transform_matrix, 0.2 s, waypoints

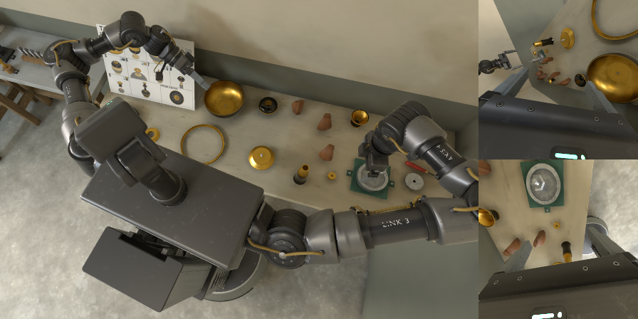R 418 -415 231, 0 0 -100, -95 -30 0, 110. L 467 181 267, -12 -80 -58, 46 48 -75, 110. Base. Camera -14 -215 1098, 30 19 -93, 41 -91 -5
right matrix: 0.297 -0.955 0.001 0.418 -0.955 -0.297 0.001 -0.415 -0.001 -0.001 -1.000 0.231; gripper: 0.110
left matrix: -0.882 0.456 -0.116 0.467 0.353 0.478 -0.805 0.181 -0.311 -0.751 -0.583 0.267; gripper: 0.110
base: 0.000 0.000 0.000

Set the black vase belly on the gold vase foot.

right matrix: 0.297 -0.955 0.001 0.417 -0.955 -0.297 0.002 -0.415 -0.002 -0.002 -1.000 0.231
left matrix: -0.849 0.487 -0.204 0.466 0.473 0.530 -0.704 0.131 -0.235 -0.694 -0.680 0.259
